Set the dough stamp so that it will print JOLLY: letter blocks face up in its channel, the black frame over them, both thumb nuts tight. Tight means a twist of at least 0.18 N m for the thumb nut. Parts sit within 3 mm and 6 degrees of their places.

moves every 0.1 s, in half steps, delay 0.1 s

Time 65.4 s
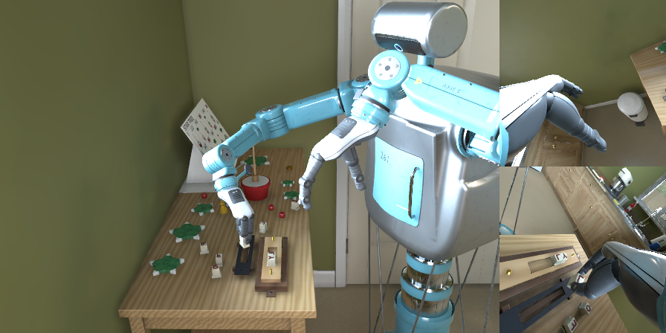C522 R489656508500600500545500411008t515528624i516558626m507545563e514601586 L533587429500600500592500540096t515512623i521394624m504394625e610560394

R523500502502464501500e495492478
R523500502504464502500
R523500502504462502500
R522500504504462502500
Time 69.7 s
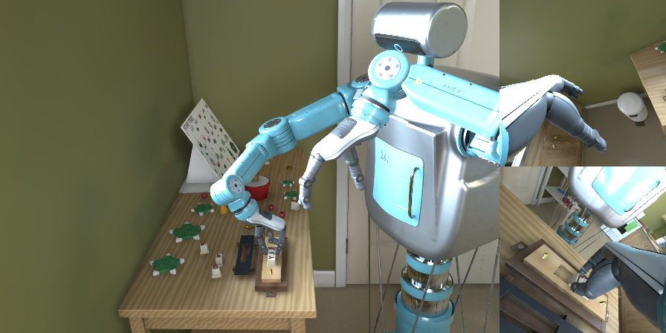C522 R507668509502600500600498491008t516528624i516558626m507545563e516606565 L533587429500600500592500540096t515512623i521394624m504394625e610560394

Lm500501500
Li498500500m500515500
Li496500500m500547485
Li495500500m501555465
Lm502540454
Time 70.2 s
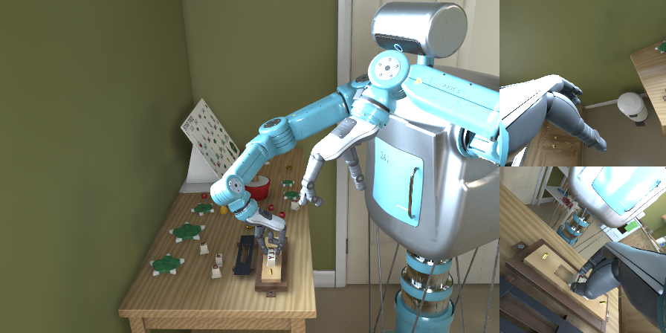C522 R507668509501600500600499491008t516528624i516558626m507545563e516606566 L533587429500600500592500540085t515512623i518395624m504429618e610560394

Li498500500m502517465
hold
hold
hold
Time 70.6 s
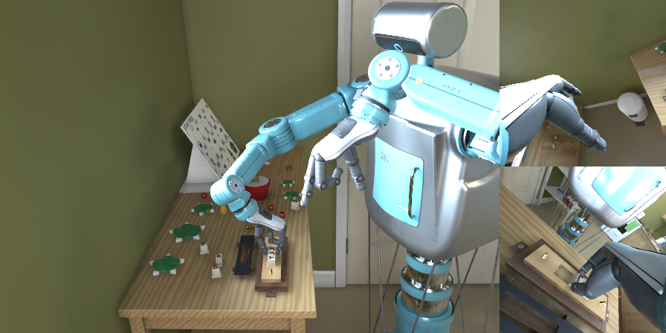C522 R507668509501600500600499491008t516529624i516558626m507545563e516606566 L533587429500600500592500540071t515512623i516395624m506457575e610560394

Rt500507499i501493498 Lt500495501i500505501
R500498500t500499500i500499500 L500498500t500489501i500511501
Ri500501500 Lt500488501i500512501
Rt500499500i500501500 Lt500487500i500513500
Rt500499500i500502500 Lt500488500i500512500
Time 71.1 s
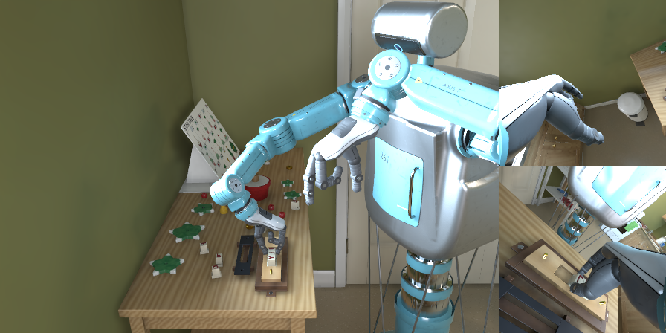C522 R507668509501600500600499491011t515526625i516560626m507545563e516605566 L533586429500600500592500540053t515500624i516407625m506457575e610559394

Rt500498500i499503500 Lt500495500i500506500m500500499
R500494500t500492499i499512499m500499504 Lt500484499i500516499m500500497
R500486500t500488499i500516499 L500502500t500499500i500502500m500499500
R500472500499500502500t500484500i500518500m500499508 Lt501487499i501512499m500500499
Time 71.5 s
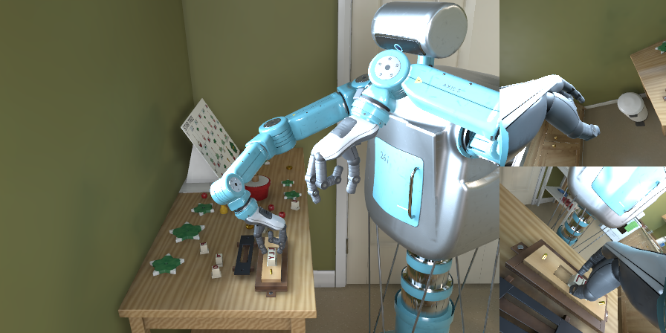C522 R507667509501600500600499491019t515522624i515567626m507544565e516605566 L533586429500600500592500540032t515486624i516422625m506457573e610559394

R500460500t500489500i500512500e490476511 L498506499t500504500i500494500m500500501
R500456500t500495500m499500506 L492516498m500500501
R501460498500500500500t500501500 L484530497500498500500
R501472498t500501500i500501500 L473550496500496500500
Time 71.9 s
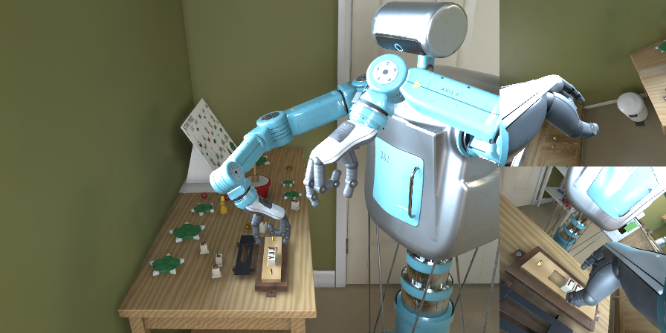C522 R507658509500600500600500491038t515510624i515582625m506544573e514600568 L531590429500600500592500540036t515489624i516418625m506456574e609561394

R500484500m500500501 L466568497500496500500
R500494500500500500500 L461580494500496500500
R500498500 L456586494499496502500
L454588493499494502500e469524505
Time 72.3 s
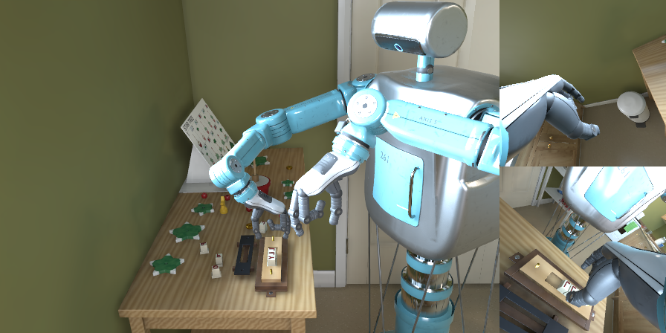C522 R507656509500600500600500491038t515510624i515583625m506544574e514599569 L523607428500600500590500543037t515489624i515417625m506456574e604567394

L454588493500494500500
L454588493500496500500
L454590493499496502500
L455590492499494502500
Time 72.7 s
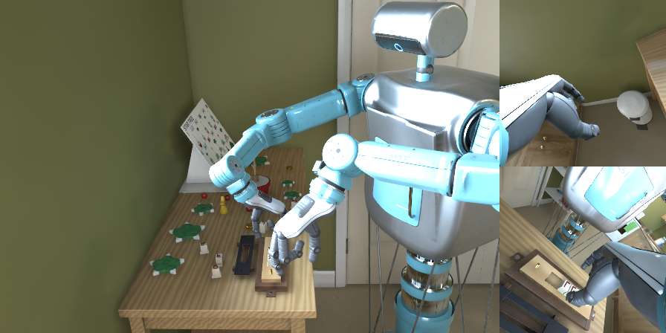C522 R507656509500600500600500491038t515510624i515583625m506544574e514599569 L514624426501600500589499546037t515489624i515417625m506456574e598571395

L457588492499494502500e458534517
L456588494499494502500e463532517
L454586493e461538521
L459578493501496503500e465538521
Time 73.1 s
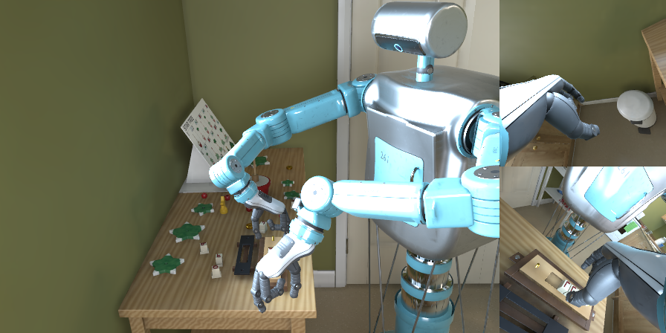C522 R507656509500600500600500491038t515510624i515583625m506544574e514600569 L505643425501600500587500550037t515489624i515417625m506456574e589579399

L467566495501496503500
L475548497500496500500
L484530497
L492514498
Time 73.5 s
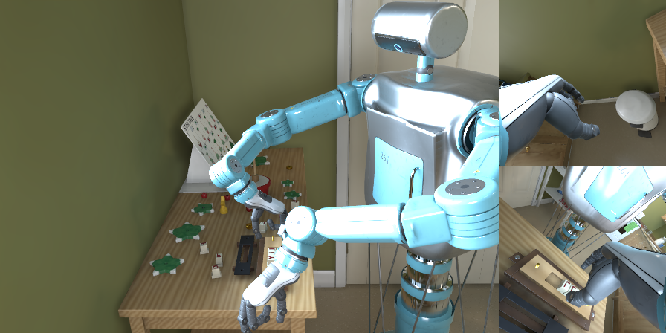C522 R507656509500600500600500491038t515510624i515583625m506544574e513600569 L498657424501600500585499552037t515489624i515417625m506456574e581587404

hold
hold
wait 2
B500499496
B499496485
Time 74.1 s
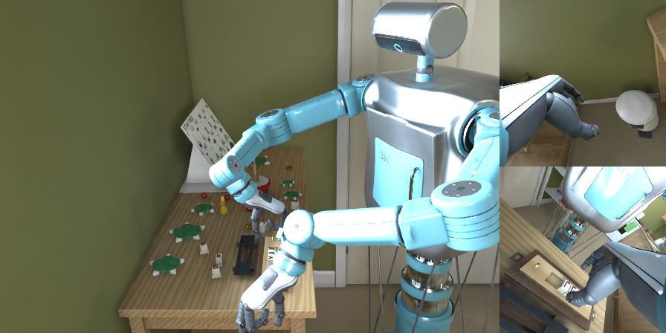C522 R507656509500600500600500491038t515510624i515583625m506544574e513600569 L497657424501600500585499552037t515489624i515417625m506456574e581587404

B498492470
B497488455
B496486443
B496484436
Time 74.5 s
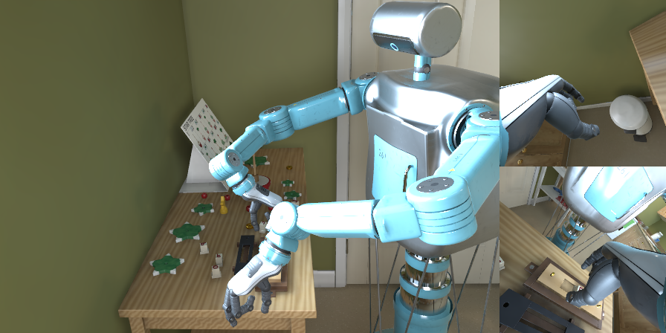C522 R505656522500600500599500483038t515510624i515583625m506544574e517600581 L489657438501600500590499544037t515489624i515417625m506456574e570587411

B496483433
B496483434
R500500500 B496484438
B496487447
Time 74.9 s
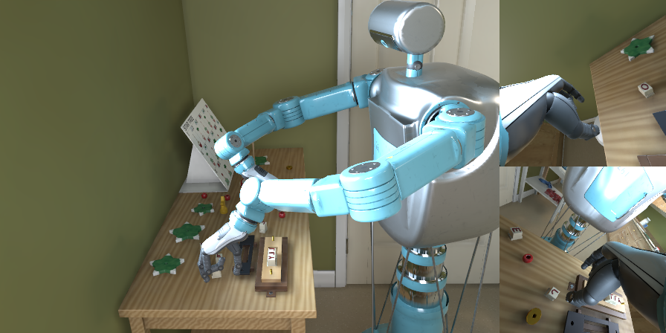C522 R506656554500600499593500463038t515510624i515583625m506544574e530600609 L473657475501600500597499525037t515489624i515417625m506456574e547587432

B497490459
B498493473
B499497488
hold
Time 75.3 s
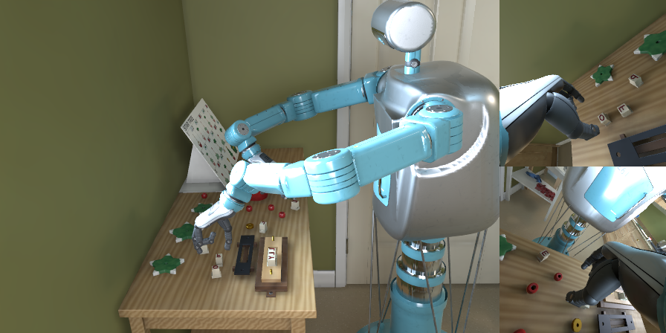C522 R511656574500600499587500451038t515510624i515583625m506544574e542600626 L467657500501600499599500512037t515489624i515417625m506456574e535587448

hold
hold
hold
L500508500t500496500i500503500
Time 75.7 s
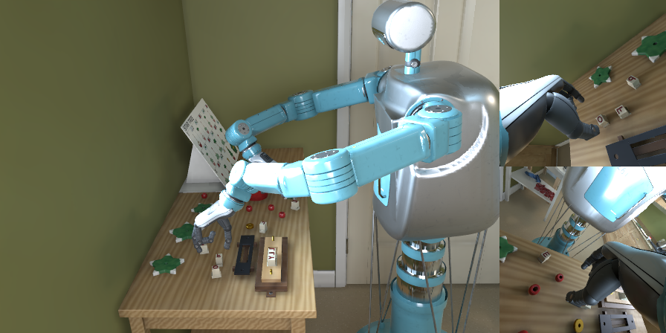C522 R511656574500600500587500451038t515510624i515583625m506544574e542600626 L467657501500600500599500512037t515489624i515417625m506456574e535587448

L502516496t500494500i500505500
L502528496500498500500t500494500i500505500
L502538496t500496500i500505500
L502546496t500497500i500504500
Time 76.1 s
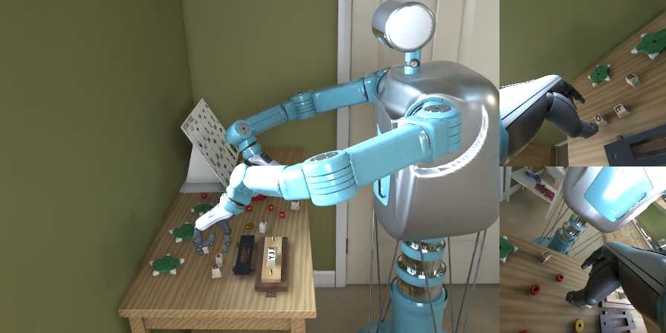C522 R511656574500600500587500451038t515510624i515583625m506544574e542600626 L467660500500600500599500512030t515485624i516422625m506456574e535589449

L500546496t500497500i500504500
L501540498t500497500i500504500
L501530498501498503500t500496500
L500520500t500496500i500503500
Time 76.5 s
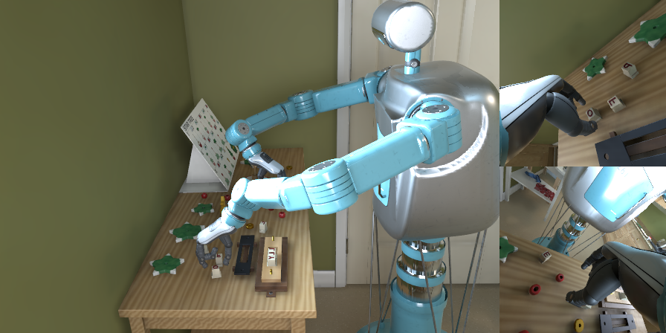C522 R511656574500600500587500451038t515510624i515583625m506544574e542600626 L467670500501600500599499512024t515481624i516427625m506456574e535594450

L500512500500500500500t500496500i500503500
L500506500t500496500i500503500
Lt500496500i500503500
Lt500496500i500503500
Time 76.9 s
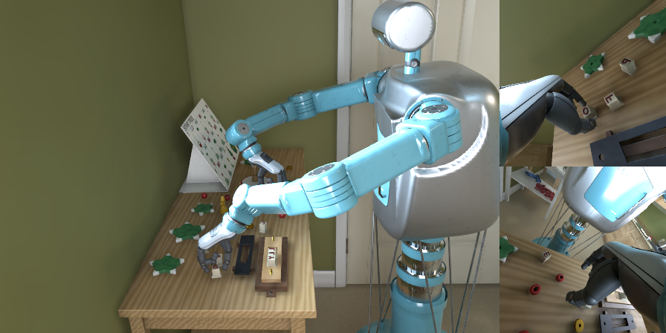C522 R511656575500600500587500451038t515510624i515583626m506544574e542600626 L467673500500600500599500513018t515476624i516430625m506456574e535596451

Lt499496500i499503500
Lt499496500i499503500
Lt500496500i500503500
Lt500496500i500504500
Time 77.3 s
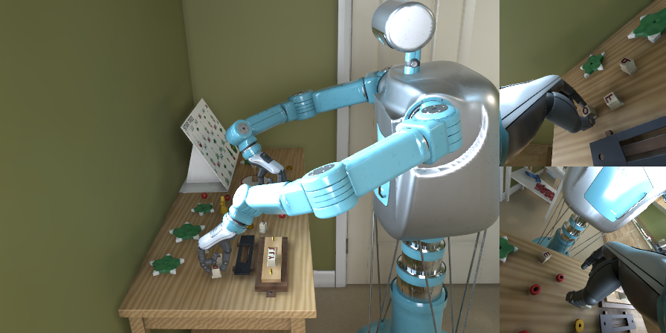C522 R511656575500600500587500451038t515510624i515583625m506544574e542600626 L467673500500600500599500513011t515471624i515434625m506456574e535596451

Lt500496500i500504500
Lt500496500i500504500
Lt500498499i500502499
Lt501493498i501507498m500500498
Lt501488496i502511496m500500497
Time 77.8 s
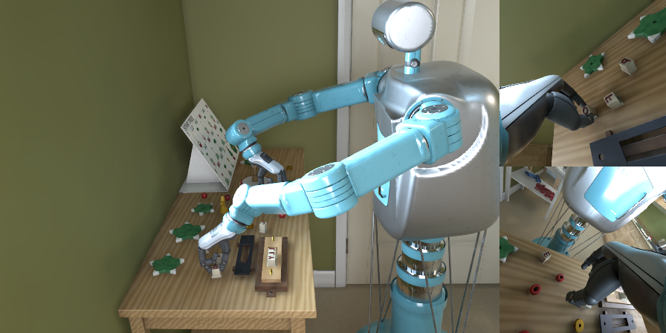C522 R511656575500600500587500451038t515510624i515583625m506544574e542600626 L467673500500600500599500513007t515468625i515436625m506456574e535596451

Li502511496m500500497
Lt501488496i502512496m500500497
Li502511497m500500497
Lm500500497
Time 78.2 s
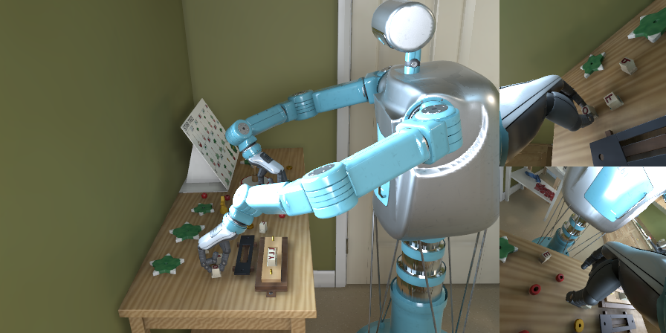C522 R511656574500600500587500451038t515510624i515583625m506544574e542600626 L467673500500600500599500513005t515467624i516437625m507456571e535596451

Lm500500497
hold
Lt501489497i501512496m500500497
L500498500
